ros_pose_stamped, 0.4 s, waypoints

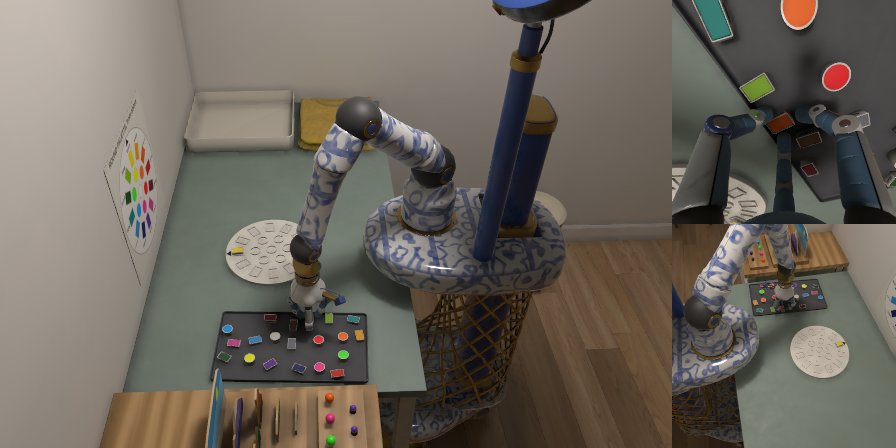R 382 223 23, 0 0 -100, 87 50 0, 31, tips 0 -23 147, 21 12 146, -20 12 146. Base. Camera 347 1234 1262, -3 -74 -67, -100 4 0
pose: {position: {x: 0.3815, y: 0.2233, z: 0.0234}, orientation: {x: -0.501, y: -0.865, z: 0.002, w: 0.002}}
gripper: {position: 0.0308}
thumb: {thumb_x: 0.0000, thumb_y: -0.0232, thumb_z: 0.1467}
index: {index_x: 0.0205, index_y: 0.0119, index_z: 0.1463}
middle: {middle_x: -0.0201, middle_y: 0.0118, middle_z: 0.1464}
base: {forward: 0.0000, left: 0.0000, turn_left: 0.000}

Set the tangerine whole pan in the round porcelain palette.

pose: {position: {x: 0.3814, y: 0.2230, z: 0.0219}, orientation: {x: -0.501, y: -0.866, z: 0.001, w: 0.001}}
gripper: {position: 0.0172}
thumb: {thumb_x: 0.0000, thumb_y: -0.0152, thumb_z: 0.1467}
index: {index_x: 0.0151, index_y: 0.0092, index_z: 0.1463}
middle: {middle_x: -0.0146, middle_y: 0.0081, middle_z: 0.1464}
base: {forward: 0.0000, left: -0.0001, turn_left: 0.000}
